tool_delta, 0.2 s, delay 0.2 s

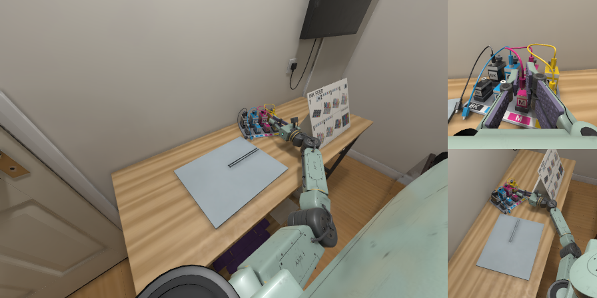R 273 426 724, -44 -1 90, 90 0 44, 11. Base. Head -32 41. Camera 527, 0 66 75, 100 0 0

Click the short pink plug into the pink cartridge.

R498507537499499498496 B500500500
